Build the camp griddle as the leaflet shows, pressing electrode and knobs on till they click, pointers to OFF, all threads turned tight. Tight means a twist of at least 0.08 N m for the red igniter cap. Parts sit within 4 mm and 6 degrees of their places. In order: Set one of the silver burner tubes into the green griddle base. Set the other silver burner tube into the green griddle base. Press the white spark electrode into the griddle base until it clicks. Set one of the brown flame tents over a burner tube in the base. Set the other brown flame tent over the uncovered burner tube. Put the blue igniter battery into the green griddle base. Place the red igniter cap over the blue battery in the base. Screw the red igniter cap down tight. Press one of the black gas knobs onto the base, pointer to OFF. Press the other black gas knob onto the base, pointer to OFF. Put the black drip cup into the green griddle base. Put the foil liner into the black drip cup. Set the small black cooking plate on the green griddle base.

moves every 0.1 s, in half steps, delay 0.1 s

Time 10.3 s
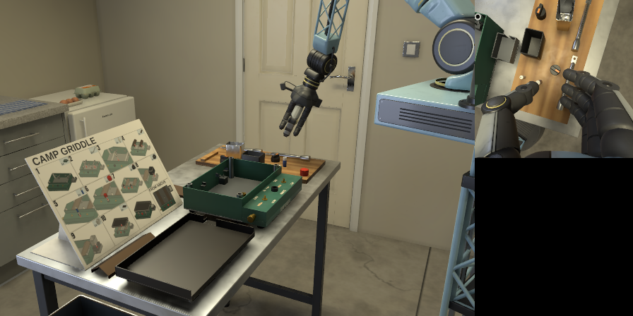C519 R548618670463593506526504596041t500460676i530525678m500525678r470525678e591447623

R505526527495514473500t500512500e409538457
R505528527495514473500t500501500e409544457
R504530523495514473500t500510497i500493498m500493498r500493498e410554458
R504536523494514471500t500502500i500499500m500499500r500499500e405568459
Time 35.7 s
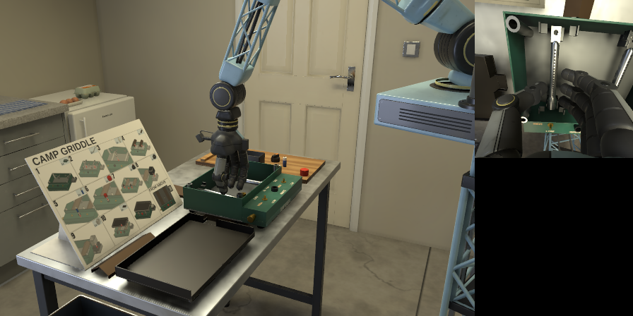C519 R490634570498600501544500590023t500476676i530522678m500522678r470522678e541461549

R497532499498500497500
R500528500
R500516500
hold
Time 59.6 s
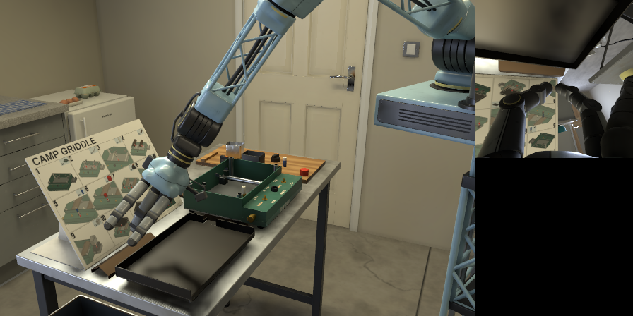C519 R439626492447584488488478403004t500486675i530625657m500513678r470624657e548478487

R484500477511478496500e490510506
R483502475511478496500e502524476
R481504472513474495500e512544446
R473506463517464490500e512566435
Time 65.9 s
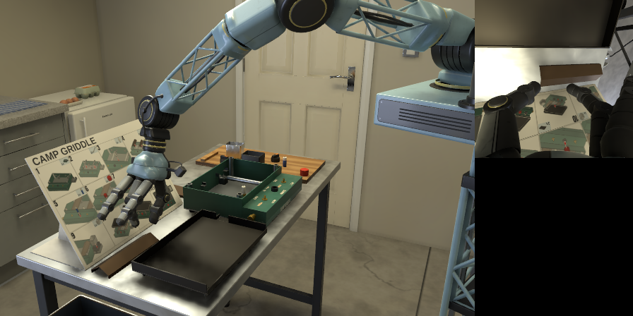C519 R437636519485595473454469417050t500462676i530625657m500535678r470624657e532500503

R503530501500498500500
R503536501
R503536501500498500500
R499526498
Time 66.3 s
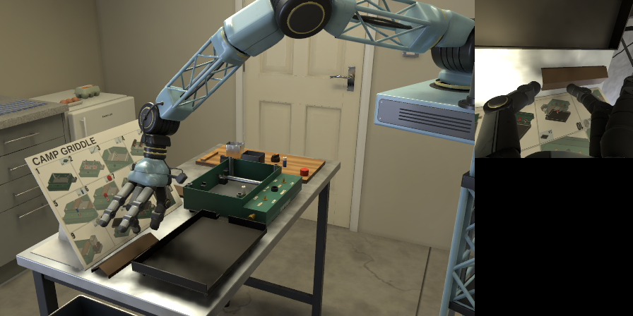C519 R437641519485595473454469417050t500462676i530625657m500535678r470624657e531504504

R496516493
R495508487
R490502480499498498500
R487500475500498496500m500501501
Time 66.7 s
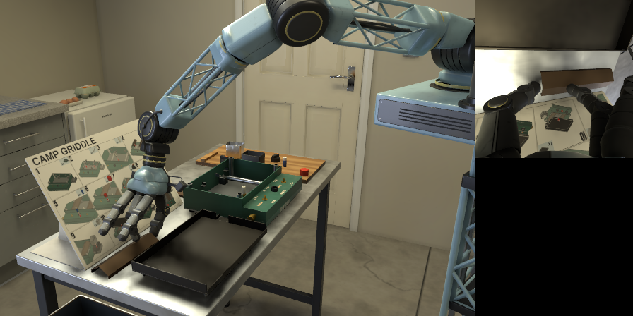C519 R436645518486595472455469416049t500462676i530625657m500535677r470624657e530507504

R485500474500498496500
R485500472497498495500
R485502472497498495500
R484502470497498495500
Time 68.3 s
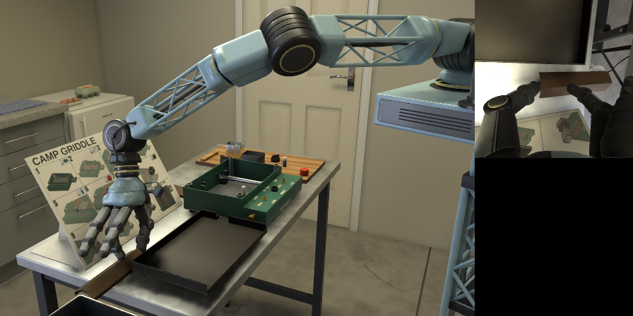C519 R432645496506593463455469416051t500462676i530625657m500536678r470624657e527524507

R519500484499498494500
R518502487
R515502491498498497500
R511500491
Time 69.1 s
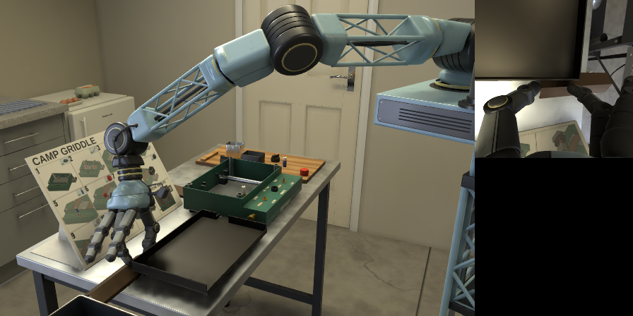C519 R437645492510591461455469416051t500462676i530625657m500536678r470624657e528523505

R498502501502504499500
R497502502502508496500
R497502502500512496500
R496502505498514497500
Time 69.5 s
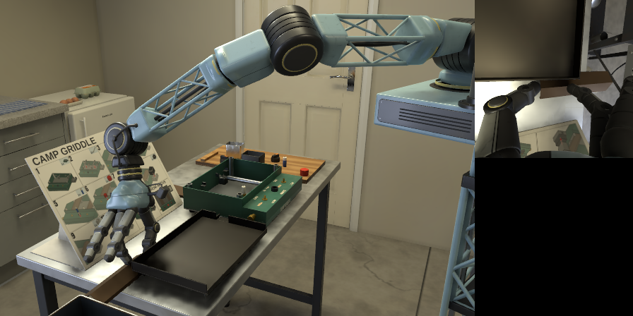C519 R437646492510591461453470417050t500462676i530625657m500536678r470624657e528523505

R494500506497516495500m500498500
R492500507497520495500
R491500508497522495500m500501500
R492500507497522495500m500501500
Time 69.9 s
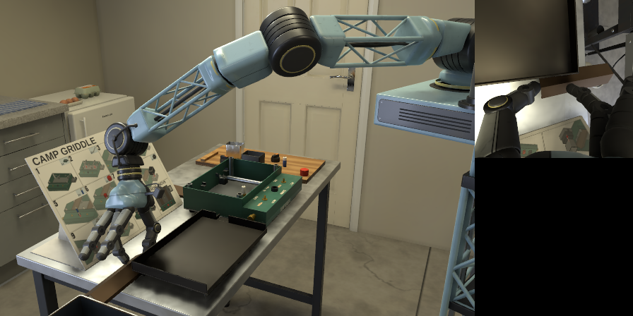C519 R435646493509590458442470424049t500463676i530625657m500534678r470624657e527523506

R494500506494522494500
R497500507495520496500
R499500505495518496500
R499500503496514498500t500499500
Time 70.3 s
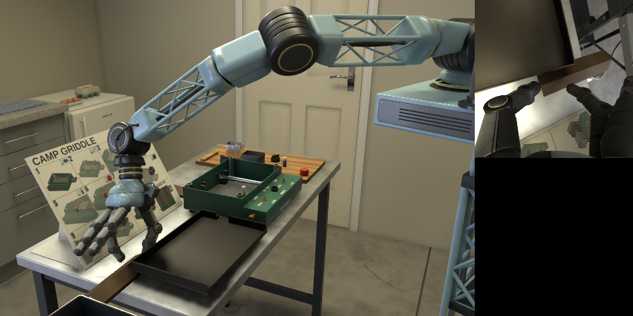C519 R434646495505589454429471436049t500463676i530625657m500535678r470624657e526523508

R499500503496512498500
R499500503497510499500
hold
hold
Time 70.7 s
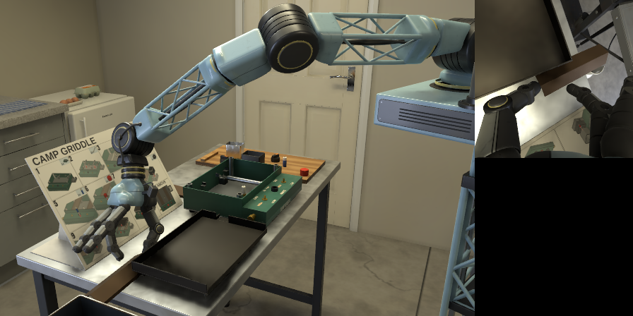C519 R433646495502587451423471443049t500463676i530625657m500535678r470624657e526522509

R500500500500500500500
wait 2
R502498503t500500501
R501494506
R500484507
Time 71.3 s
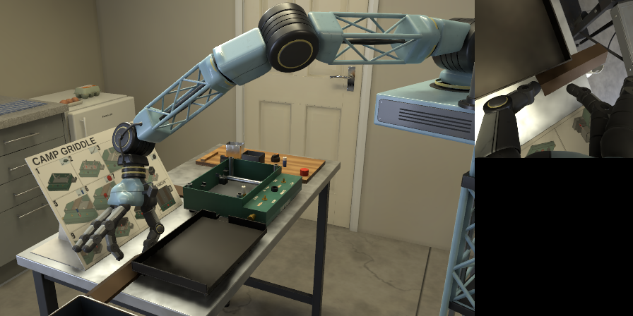C519 R433646495502587451423470444050t500462676i530625657m500535678r470624657e526521509

R501476506
R502474503
R500474500500498500500t500500499
R498468492504488507500
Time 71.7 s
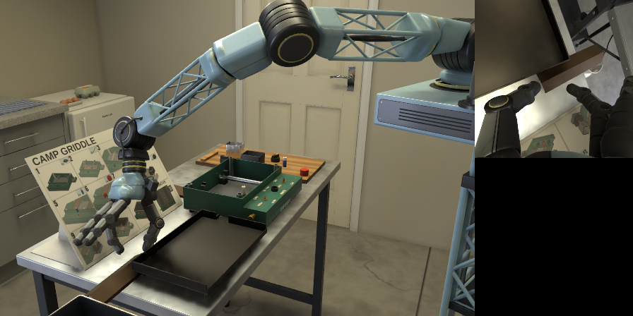C519 R433642497502587451423470444050t500462676i530625657m500535678r470624657e527518509

R498460485508474514500t500503500m500498500
R495462473512454523500t500501500m500499500
R492472467515438528500t500508498i500498501m500488497r500498502
R492486463518430531500t500501500i500500499m500499500r500501500
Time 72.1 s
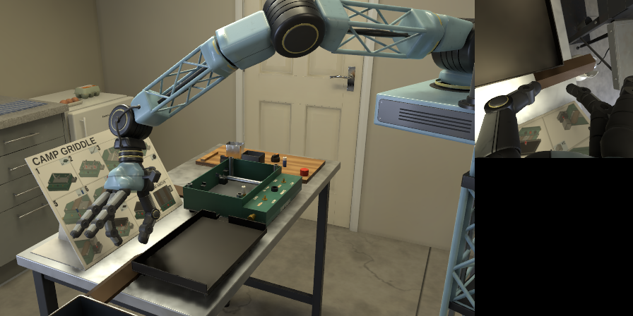C519 R433634493502590456438466429047t500464676i530625657m500534678r470624657e529513504

R493490460520426530500t500503499i500500499m500496499r500501500
R494494459521424527500t500513497i500497503m500483495r500495504
R493498460520424525500t500500501i500501500m500501501r500499500e511510468
R493502460520424521500t500504500i500500501m500495500r500499500
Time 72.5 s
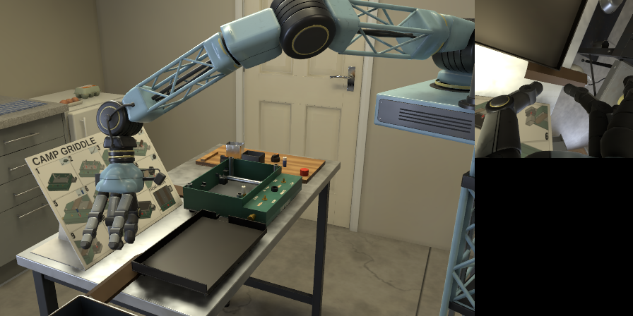C519 R431632486502596471493471405035t500468675i530623657m500527676r470624658e532513496

R493502460520422518500t500495502i500502498m500510503r500504497
R493504460521422515500
R491508461521422511500
R492514463519426508500
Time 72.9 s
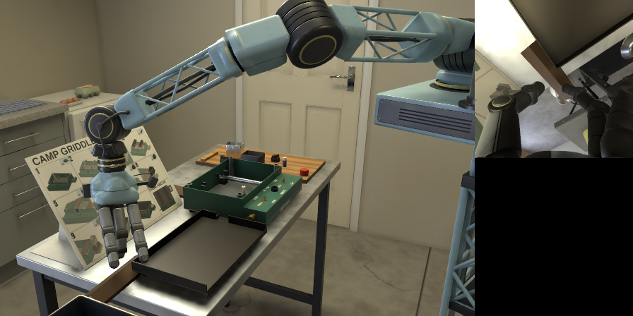C519 R429633477501599486550488415035t500469676i530622659m500528678r470625656e534518490

R492518467517436506500i500503497
R496518477512454504500i500503497
R499514487505474501500
R500506496503490501500i500503497
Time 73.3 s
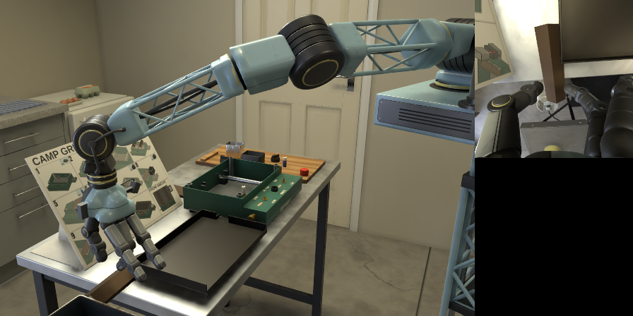C519 R427637471500600499585499447039t500468676i530620661m500530678r470625657e535528488

Ri500503497
Ri500503497
Ri500506495
hold
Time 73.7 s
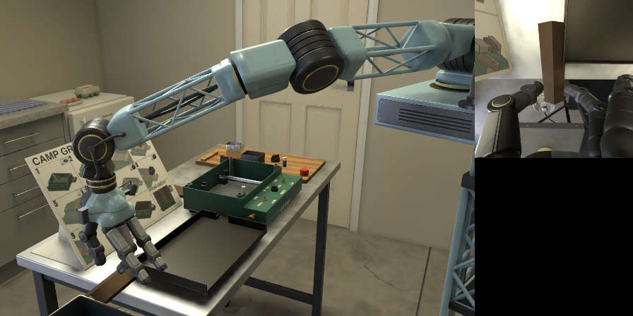C519 R427638470500600501587500451039t500468676i530618663m500530678r470625657e535530488

hold
R500506500500498500500
R500516500
R499530503500498500500
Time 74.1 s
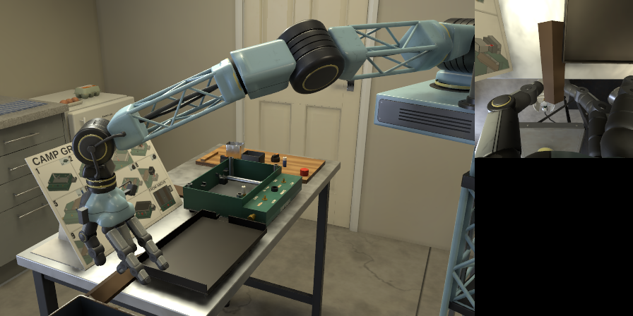C519 R427638470500600501587500451039t500468676i530624658m500530678r470625657e535530488

R499536503498496501500
R498534504498498501500
R495522503498502501500
R491512508496508500500
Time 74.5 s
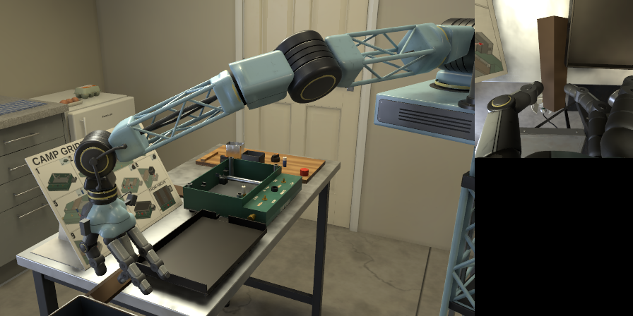C519 R427645470500600500588500453039t500468676i530624657m500530678r470625657e534536490

R486506511493514504500
R482502513491516505500
R482502513491518505500
R481502516492522507500
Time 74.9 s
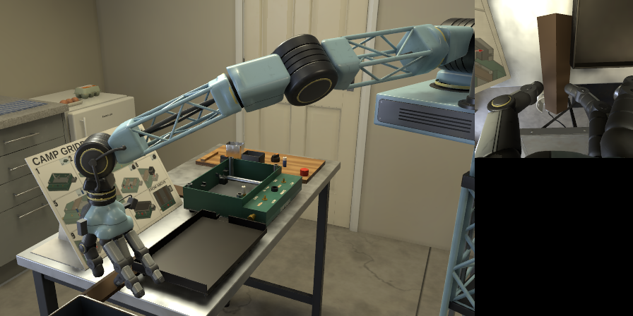C519 R424646472498600496584500445040t500468676i530624657m500531678r470625657e533537493

R482502517491522508500
R484502516491522508500
R484502516492524510500
R485502518493524511500m500498501
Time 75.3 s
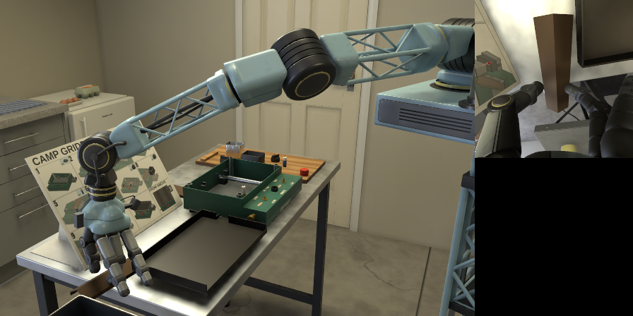C519 R420646475492599490574499432041t500468676i530624657m500532678r470625657e532534494

R487502517493524511500
R490502518493522509500
R490502515495518508500m500497500e503474501
R497496507497510507500e501478495
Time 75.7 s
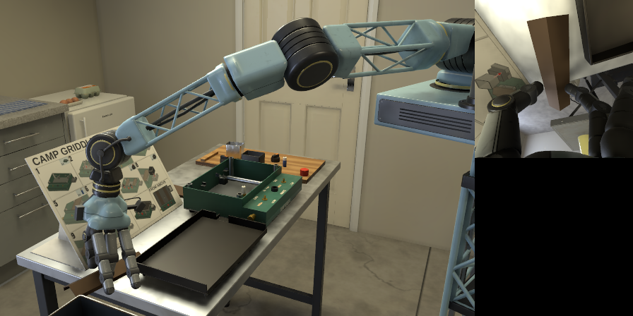C519 R417646479483598486561499421041t500468676i530624657m500532679r470625657e533528492

R501486502499504503500
R502472496501502502500
R502462499m500501500
R502466499
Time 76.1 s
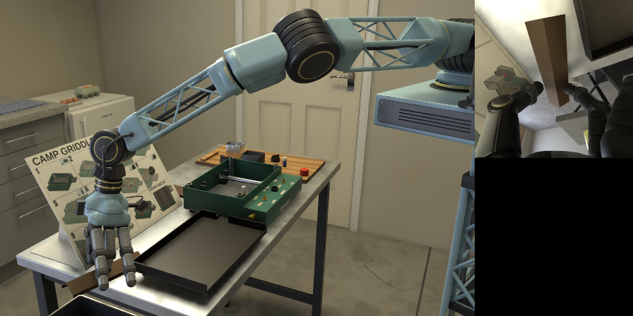C519 R417643479480597486557500418038t500468676i530624657m500529679r470625657e534524491

R500474500
hold
R500496500
hold
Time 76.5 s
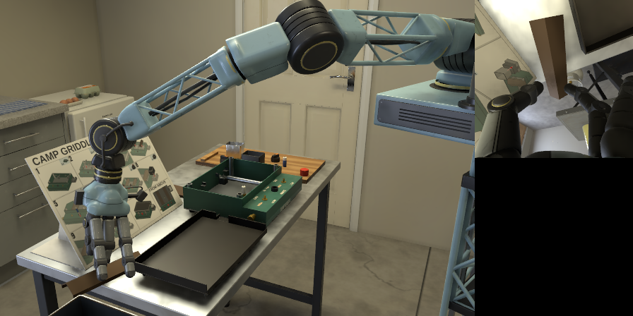C519 R417638479480597486556500417039t500468676i530624657m500530679r470625657e534520490

hold
hold
R503498498 B502500500
R509498492 B504500500
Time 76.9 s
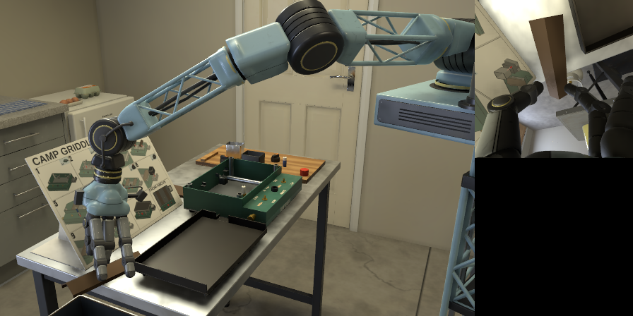C519 R417638479480597486556500417039t500468676i530624657m500530679r470625657e534520490

R512500488 B508500500
R515500486 B510500500
R518498483 B513500500
R521498480 B514500500
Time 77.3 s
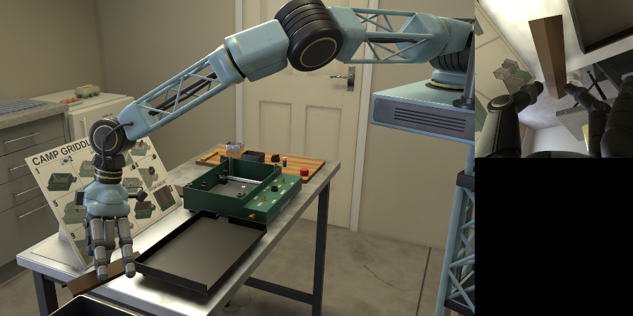C519 R417638479480597486556500417039t500468676i530624657m500530679r470625657e534518489

R520498479 B514500500
R519500482 B513500500
R516500481 B512500500
R515498486 B510500500
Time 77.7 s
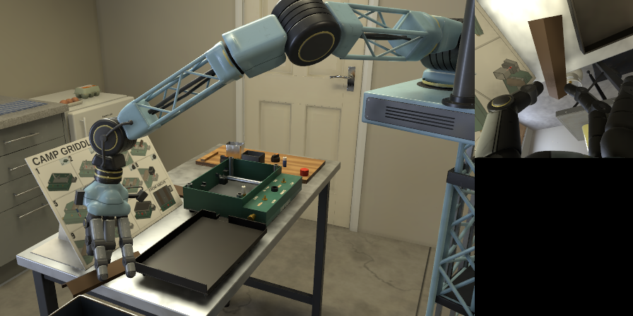C519 R417638479480597486557500418039t500468676i530624657m500530679r470625657e533515490

R511498491e502490496 B507500500
R506498494 B504500500
hold
hold
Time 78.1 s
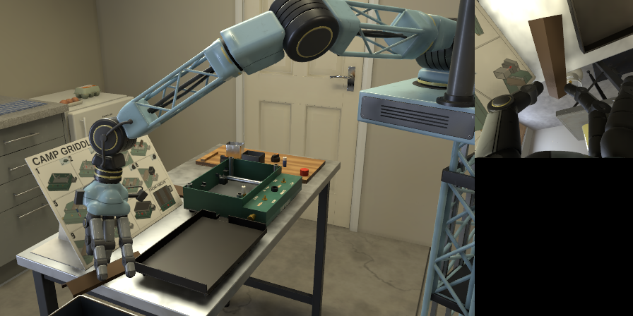C519 R417638479480597486556500417039t500468676i530624657m500530679r470625657e532513490

hold
hold
R500490500
R500478500
R503456501499500505500
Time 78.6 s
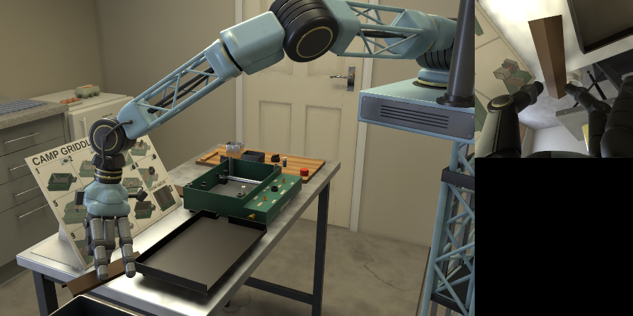C519 R417637479480597486556500417039t500468676i530624657m500530679r470625657e532513490

R504438502498498513500
R505426501498496527500
R508432502498494536500
R509454504499496533500
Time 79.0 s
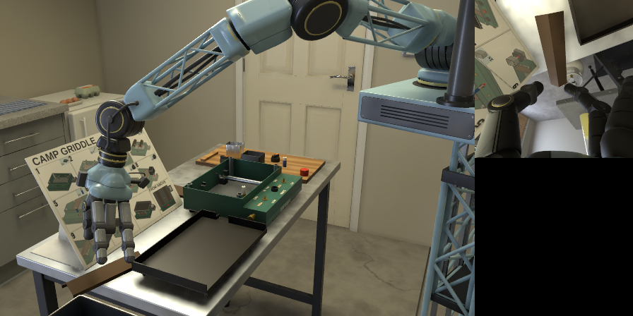C519 R417626479470594485557505418040t500468676i530624657m500530679r470625657e536499488

R508476505499498526500
R504494502501498513500
hold
R502498499500500500500
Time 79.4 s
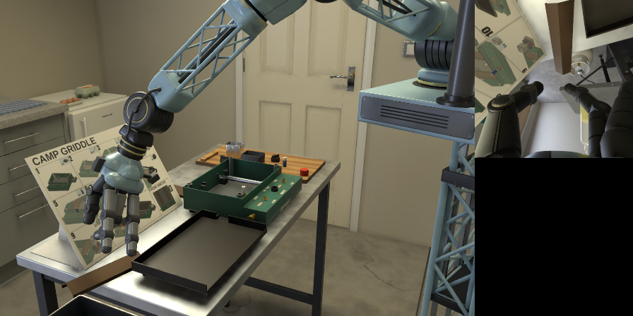C519 R418619480453587484557516420040t500468676i530624657m500531679r470625657e540485491

hold
Rt500499500
Rt500491503m500509502
Rt500471506m500528505
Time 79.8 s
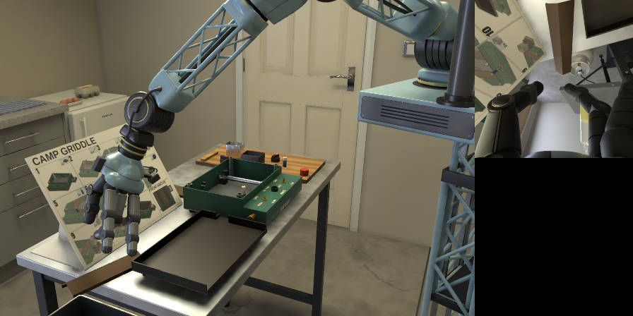C519 R418619480453587484557516420040t500468676i530624657m500531679r470625657e540485491

R500500500t500453504m500545503
Rt500449498m500546498
Rt500465495m500535494
Rt500480495
